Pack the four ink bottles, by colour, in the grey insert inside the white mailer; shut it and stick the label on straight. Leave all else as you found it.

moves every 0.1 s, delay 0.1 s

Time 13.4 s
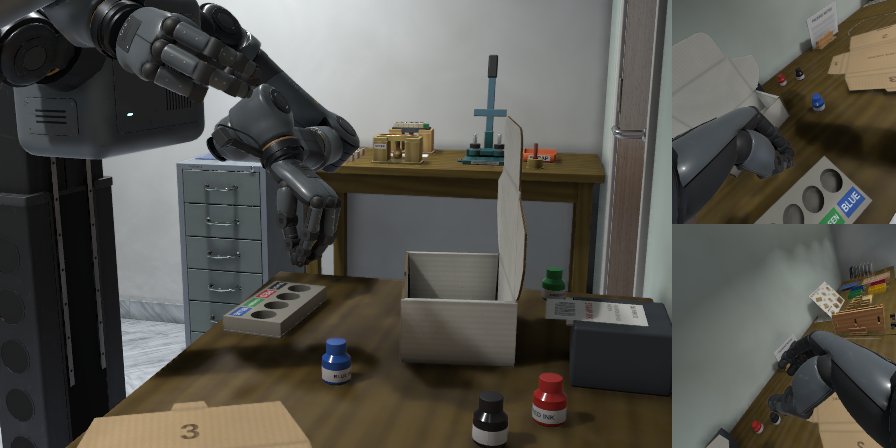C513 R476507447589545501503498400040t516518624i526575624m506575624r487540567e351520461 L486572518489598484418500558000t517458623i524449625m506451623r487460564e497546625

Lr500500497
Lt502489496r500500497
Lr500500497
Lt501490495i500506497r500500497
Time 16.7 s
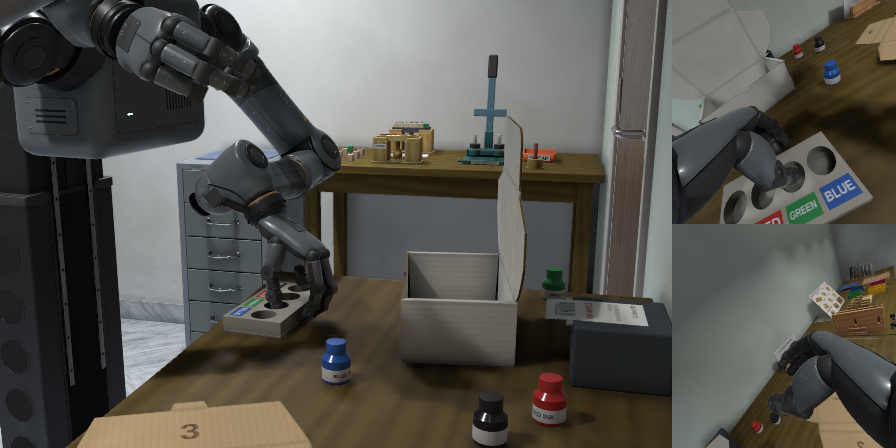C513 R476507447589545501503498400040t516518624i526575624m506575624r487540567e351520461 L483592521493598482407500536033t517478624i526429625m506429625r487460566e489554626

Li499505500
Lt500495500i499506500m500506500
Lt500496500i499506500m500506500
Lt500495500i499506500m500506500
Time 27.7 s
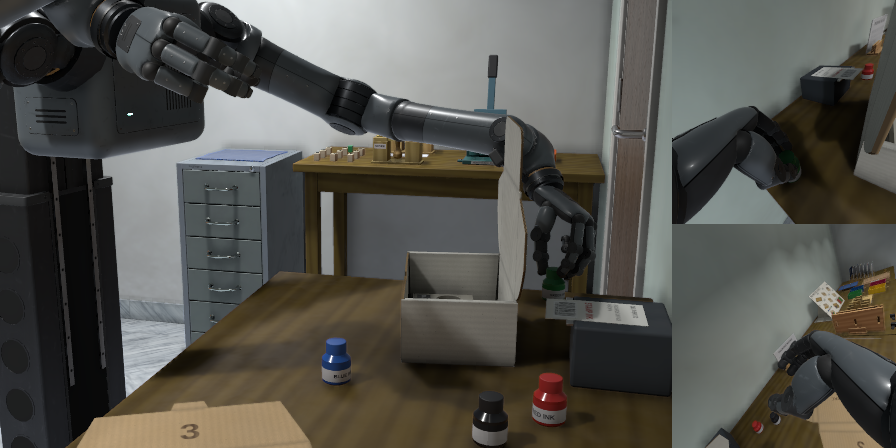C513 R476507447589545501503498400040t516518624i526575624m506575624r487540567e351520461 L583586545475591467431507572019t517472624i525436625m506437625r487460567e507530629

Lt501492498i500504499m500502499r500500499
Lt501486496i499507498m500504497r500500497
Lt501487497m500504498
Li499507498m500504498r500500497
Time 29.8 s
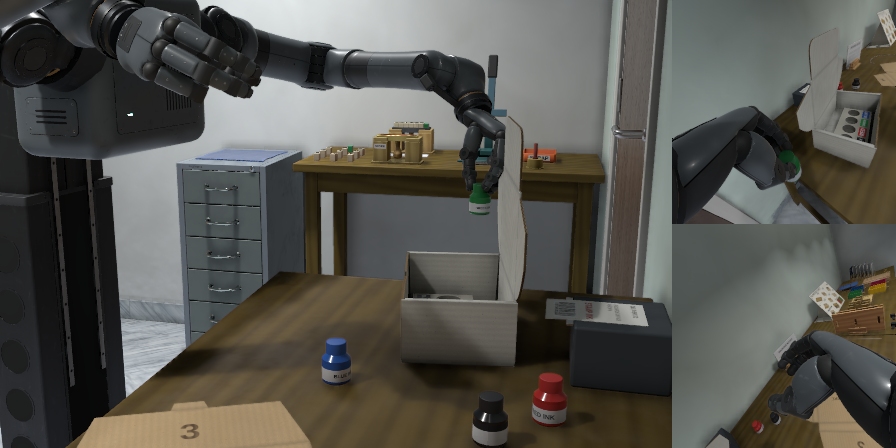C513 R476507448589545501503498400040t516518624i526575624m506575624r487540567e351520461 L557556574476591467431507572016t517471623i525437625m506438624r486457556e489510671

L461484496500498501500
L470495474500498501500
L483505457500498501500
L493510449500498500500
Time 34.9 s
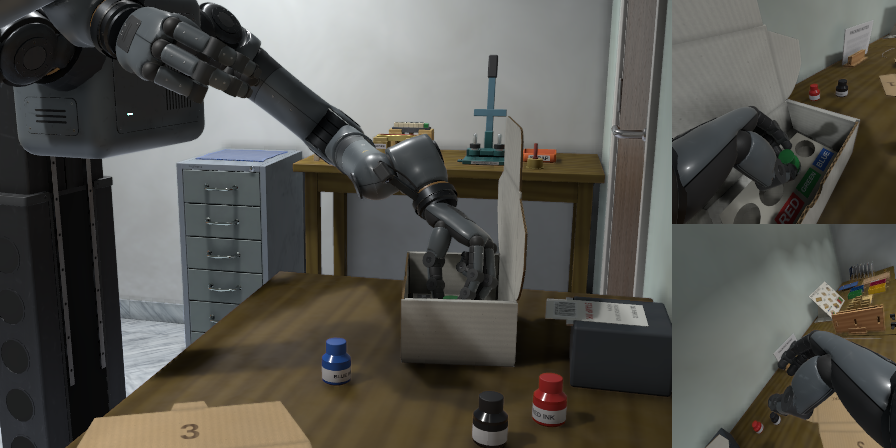C513 R476507447589545501503498400040t516518624i526575624m506575624r487540567e351520461 L537585506480591464421507560021t517473623i525434625m506436624r486457556e499544624

L499480500t500502500r500501505
L495470501t500501500i500498500r500501505
L489465498t500501500i500498500m500498500r500501505
L478469488500502500500i500499500r500501505
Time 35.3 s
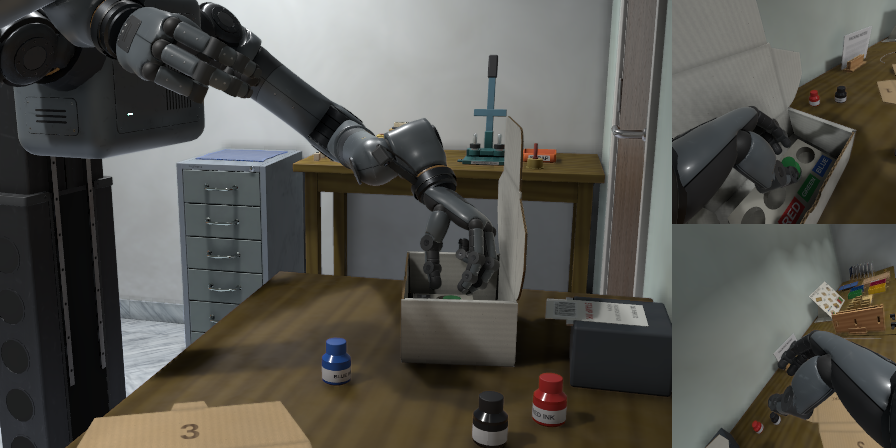C513 R476507447589545501503498400040t516518624i526575624m506575624r487540567e351520461 L536577506480591463421507560030t517476623i526430625m506430624r487458561e501542625

L469478476500504500500t500502500i500498500m500498500r500501504
L464488467500505500500t500502500i500498500m500498500e503501475
L462497464500505499500t500503500m500497500e500503471
L463502464500505499500t500503500i500498500e496505469
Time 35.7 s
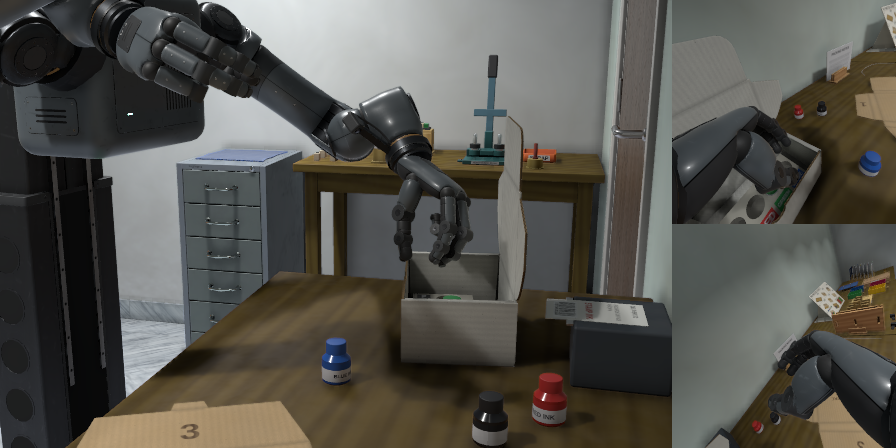C513 R476507448589545501503498400040t516518624i526575624m506575624r487540567e351520461 L524567497479591464424507564034t517478623i526428625m506428624r487460566e502541619

L464507464500505500500i500498500m500498500e494506469
L466515467500505500500e492507471
L470522471500504500500e490508474
L478521478500503500500
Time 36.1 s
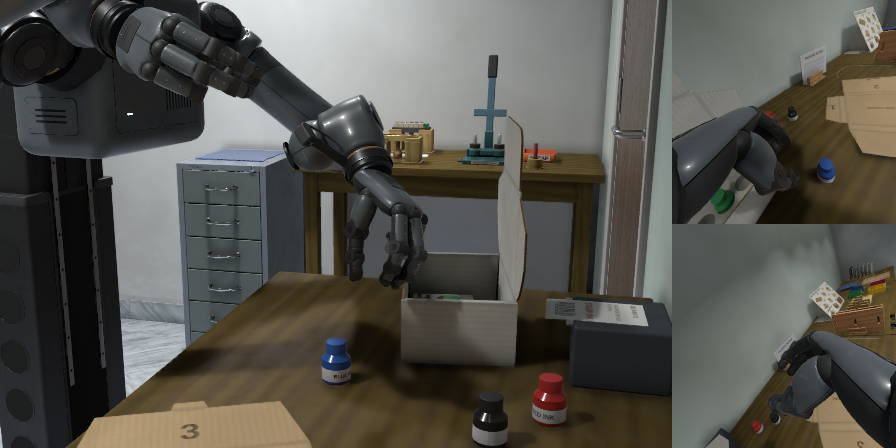C513 R476507448589545501502498400040t516518624i526575624m506575624r487540567e351520461 L508570482477591466429507570039t516481623i526426625m506426624r487460566e500543605

L485517486500502500500
L493509494
L498503499500501500500
hold
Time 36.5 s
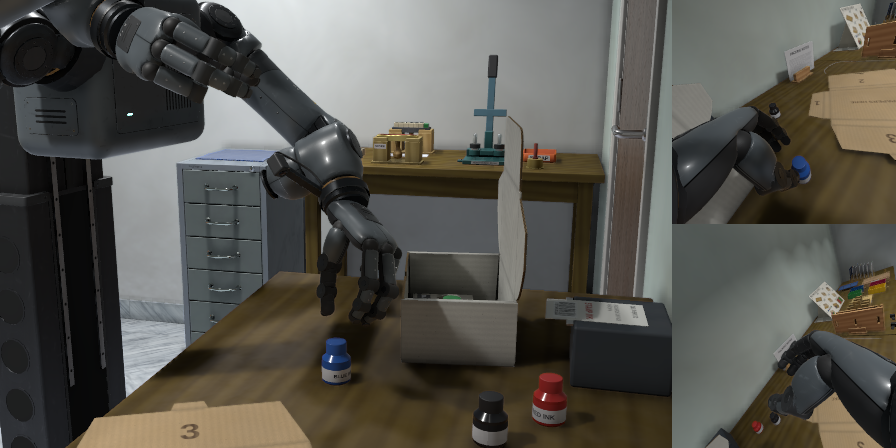C513 R476507447589545501503498400040t516518624i526575624m506575624r487540567e351520461 L500577475476591467431507572039t516481623i526425625m506425624r487460566e496546599

hold
L499506497i500501500
L497513494t500499500
L496515494t501495500i500503500m500502500
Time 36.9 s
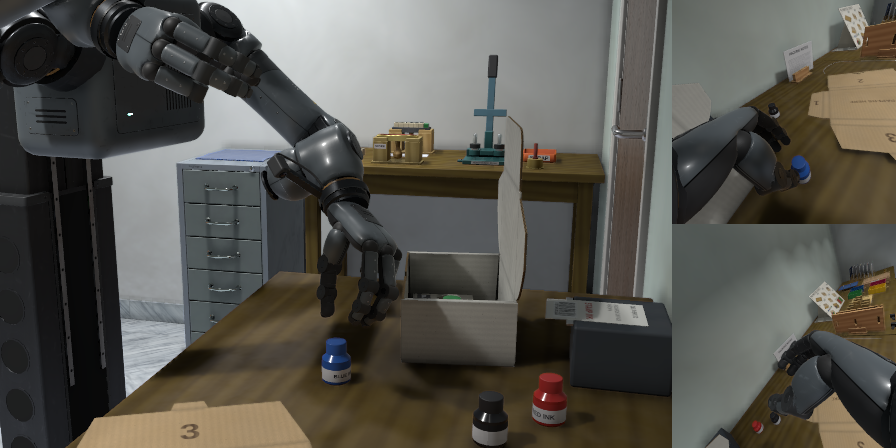C513 R476507448589545501503498400040t516518624i526575624m506575624r487540567e351520461 L500578475475591468431507572039t516481623i526425625m506425624r487460566e496546598

L496514495t500498500
L496513496t500498500i500503500
L497511496t500493499i500505499m500504499r500500498
L498506498t500500501i500500499m500501500r500500501
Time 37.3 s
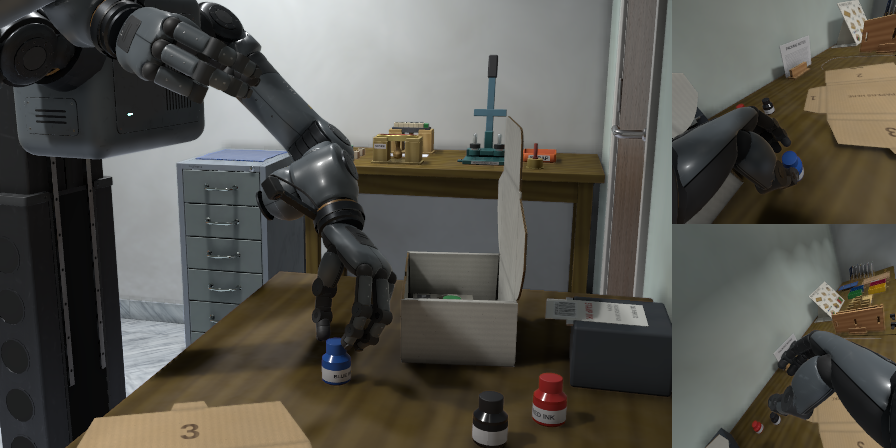C513 R476507447589545501503498400040t516518624i526575624m506575624r487540567e351520461 L498585472475591468431507572034t517478623i526429625m506427624r487460566e493548596

Lt500502500i500498500r500500501
L500500500
Lt500497500i500502500m500502500
Lt500495500i500505500m500505500
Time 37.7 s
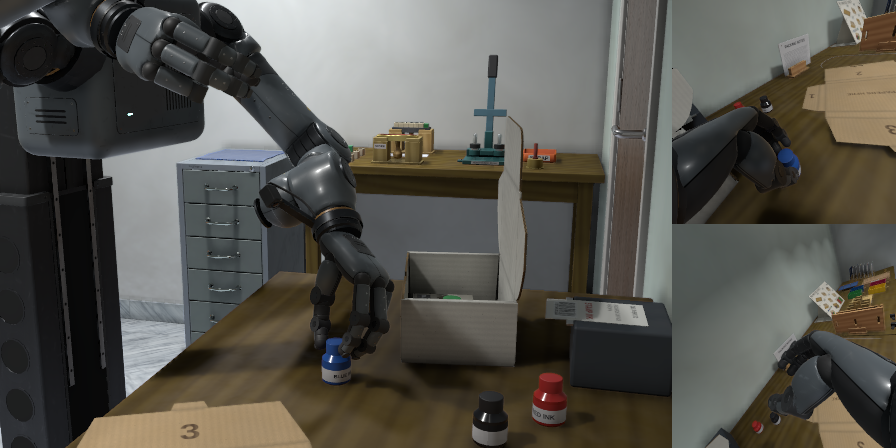C513 R476507447589545501503498400040t516518624i526575624m506575624r487540567e351520461 L498586472475591468431507572033t517478623i526428625m506429624r487460567e493548596

hold
Lt500496500i500504500m500505500
Lt500496500i500505500m500505500
Lm500505500
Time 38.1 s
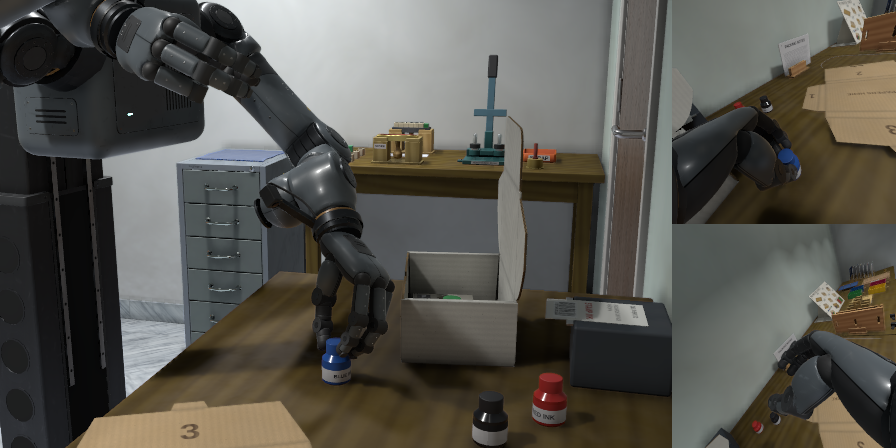C513 R476507447589545501503498400040t516518624i526575624m506575624r487540567e351520461 L498586471475591468431507572022t517473623i525434625m506434624r487460567e493548596

Lt500501500i500499500m500505500
Lt500496499i500502499m500501499
Lt501489497i500505498m500502498r500500497
Lt501487497m500503498
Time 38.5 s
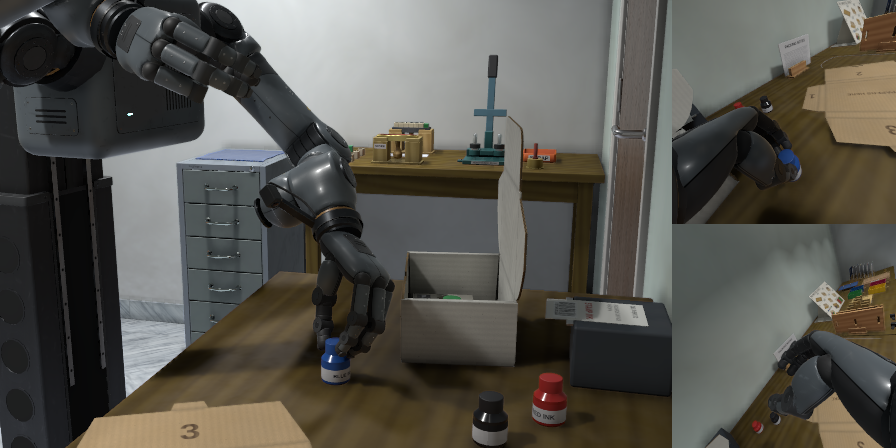C513 R476507447589545501503498400040t516518624i526575624m506575624r487540567e351520461 L498586471475591468431507572020t517472624i525435624m506437625r487460567e493548596

Lt501489497r500500497
Li500505499m500505498r500500497
Lr500500497
Li500506499r500500497
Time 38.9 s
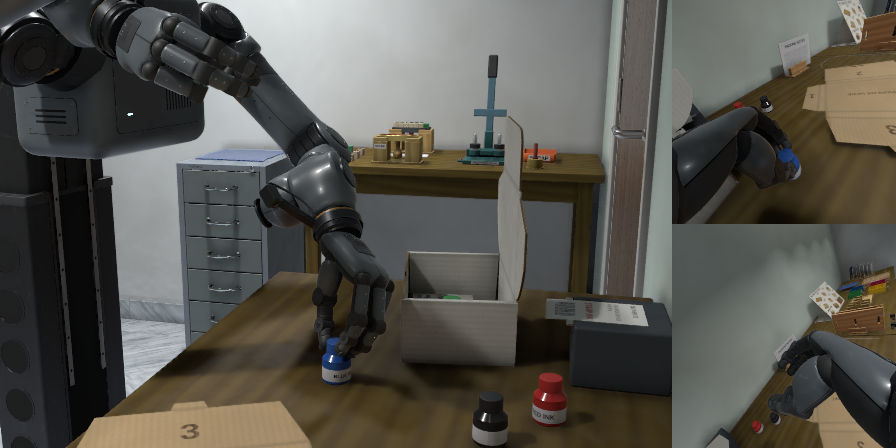C513 R476507447589545501503498400040t516518624i526575624m506575624r487540567e351520461 L498586472475591468431507572017t517470623i525436624m506436624r487460563e493548596

Lt501490497r500500497
L500498500t501489497
L500490500i499507498m500506498r500499497
L500481500
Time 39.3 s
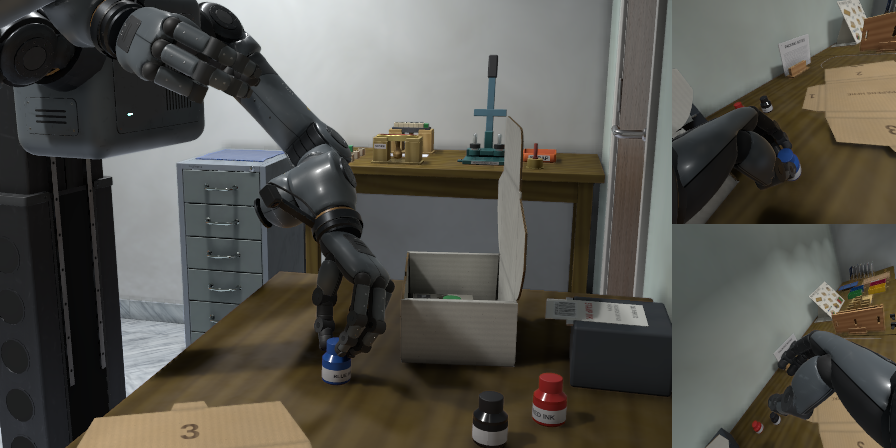C513 R476507447589545501503498400040t516518624i526575624m506575624r487540567e351520461 L498586471475591468431507572017t517470623i525436625m506437624r487460559e493548596

L503473502500499500500t502488497
L506468505r500499499e512488503
L513464509500499500500
L521462514500498500500
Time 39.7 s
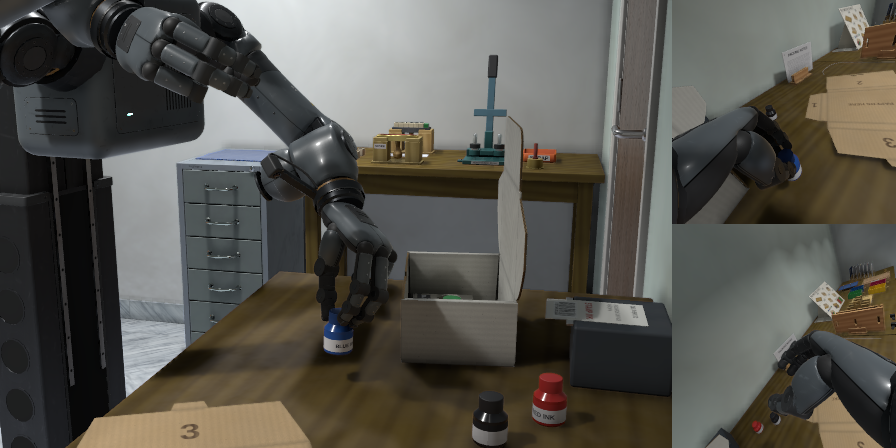C513 R476507447589545501503498400040t516518624i526575624m506575624r487540567e351520461 L499575472476591467431507572017t517470623i525436625m506437624r487458557e496545596

L525463517500497501500t502487496r500499500
L527465518500496501500
L531473521500496500500t502486496i499508498m500506498
L534483523500496500500
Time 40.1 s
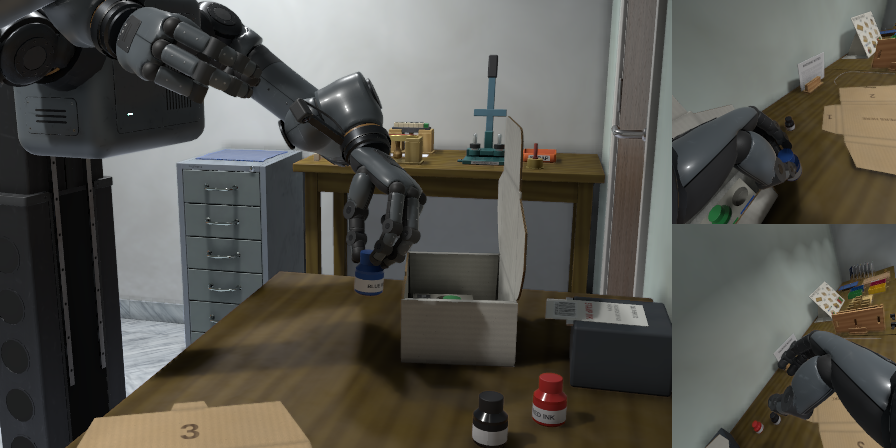C513 R476507448589545501503498400040t516518624i526575624m506575624r487540567e350520461 L510559479477591466427507568017t517470623i525436625m506437624r486457556e502539601

L536500524500496500500
L535516524500496500500e502500521
L532526522500496500500e499503520
L528530519500496500500
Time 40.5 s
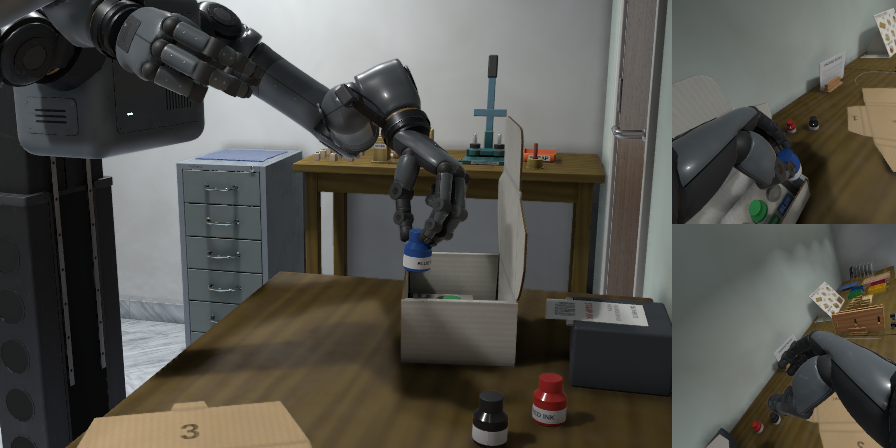C513 R476507448589545501503498400040t516518624i526575624m506575624r487540567e350520461 L526558489479591465423507564017t517469623i525436625m506437624r486457557e504538609

L520530513
L513528507
L507525503
L502521501500499500500
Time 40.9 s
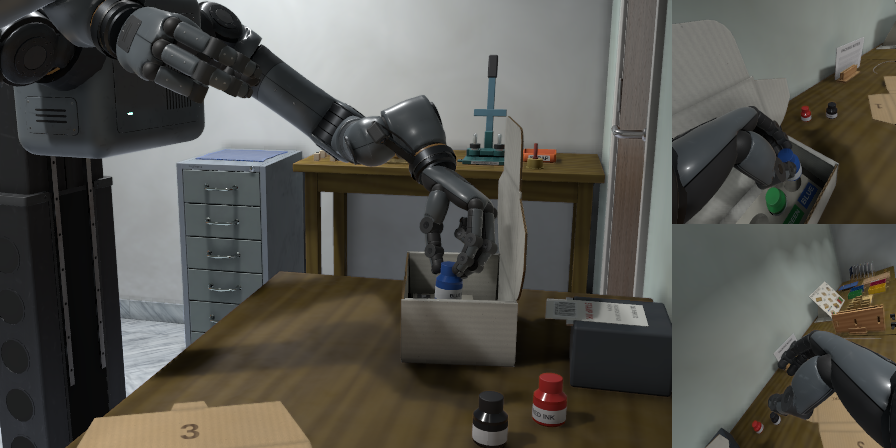C513 R476507448589545501503498400040t516518624i526575624m506575624r487540567e350520461 L535571495480591464421507561017t517469623i525436625m506437624r486457557e502541614

L500512500
hold
hold
hold
hold
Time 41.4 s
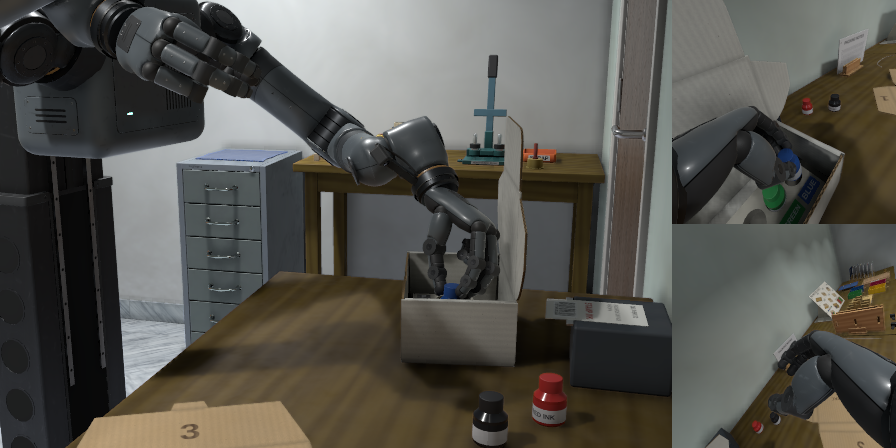C513 R476507447589545501503498400040t516518624i526575624m506575624r487540567e350520461 L536577495480591464421507561017t517469623i525436625m506437624r486457557e501543614

L500501501
L501503501
L501504502
L500505502
L500505502
